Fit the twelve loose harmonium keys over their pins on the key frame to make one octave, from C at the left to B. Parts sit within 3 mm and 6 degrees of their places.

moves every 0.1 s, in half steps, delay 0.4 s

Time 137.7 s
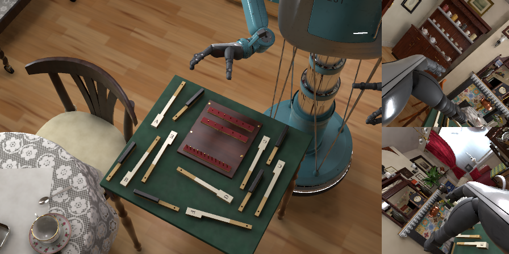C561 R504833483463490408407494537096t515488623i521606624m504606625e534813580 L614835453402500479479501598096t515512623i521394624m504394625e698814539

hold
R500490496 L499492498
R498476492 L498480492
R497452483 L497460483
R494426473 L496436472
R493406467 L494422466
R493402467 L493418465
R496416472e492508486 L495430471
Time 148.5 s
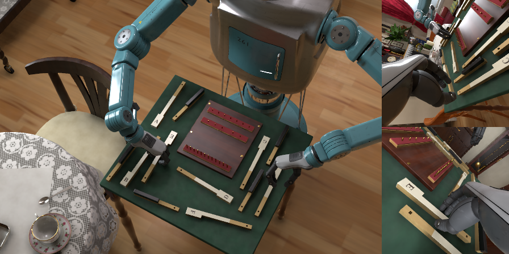C561 R458900443500600500589500454022t515528624i521565625m504565625e440846522 L555876408481591464597512481021t515471624i521435625m504435625e653827446

Rt500508500i500492500m500493500
hold
hold
Rt500504500i500497500
Rt501506499i500495499m500498500
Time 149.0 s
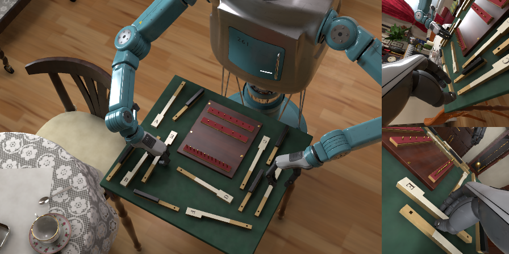C561 R458900443500600500589500454022t515528624i521565625m504565625e440847521 L555876408481591464597513481021t515471624i521435625m504435625e653827446

Rt501509498i500493498m500497499
Rt501511497i500492497m500496499
Rt501512497i499491497m500495499
Rt501514496i499490496m500495498
Rt502516495i498489496m500495498
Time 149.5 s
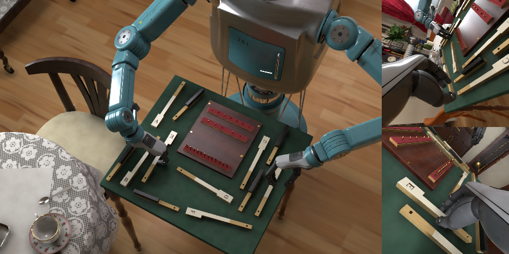C561 R458900443500600500589500454010t515534625i521559626m504559626e440847521 L555876408481591464597512481021t515471624i521435625m504435625e653827446

R500500500
hold
hold
hold
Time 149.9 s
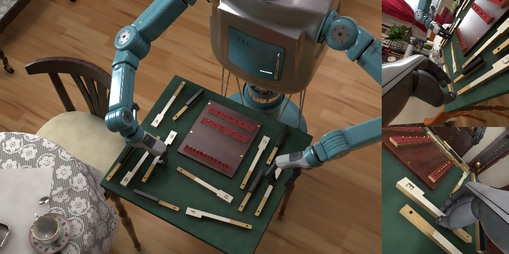C561 R458900443500600500589500454008t515535625i521558626m504558626e440847521 L555876408481591464597513481021t515471624i521435625m504435625e653827446

hold
hold
R502500499
hold
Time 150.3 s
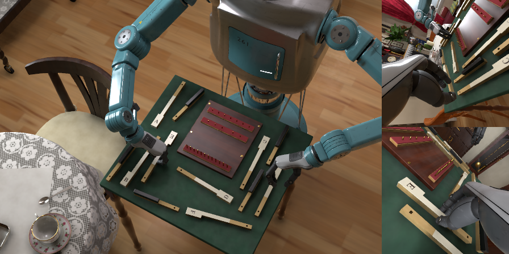C561 R458900443500600500589500454008t515535625i520558626m504558626e440847521 L555876408481591464597513481021t515471624i521435625m504435625e653827446

hold
hold
R500480500
R500458500
R502430499
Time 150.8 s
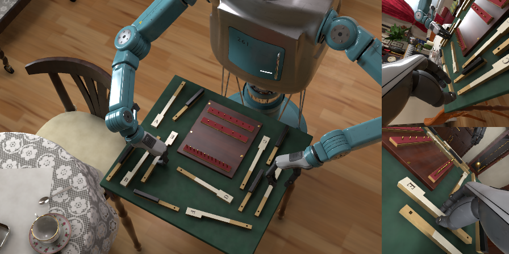C561 R458900443500600500589500454008t515535625i520558626m504558626e440847521 L555876408481591464597512481021t515471624i521435625m504435625e653827446

R508418502
R525436507
R549466513
R575488519503502501500e494504510
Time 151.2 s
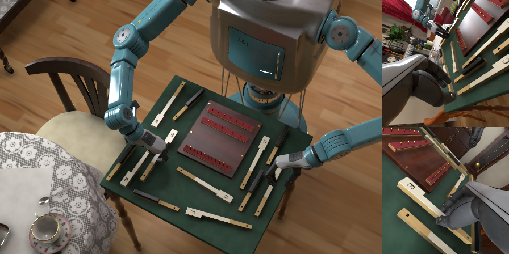C561 R458895443500600500589500454008t515535625i520558626m504558626e439845522 L555876408481591464597513481021t515471624i521435625m504435625e653827446

R595496524e500508507
R606500527e505512501
R610500527502500499500
R610500527
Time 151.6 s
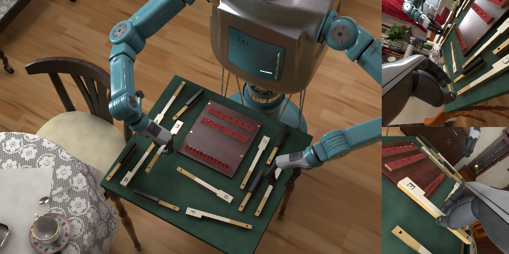C561 R465883445500600500589501454008t515535625i520558626m504558626e437842523 L555876408481591464597513481021t515471624i521435625m504435625e653827446

R608500528502500499500
R606502527503500501500
R597504525
R578508520502502499500
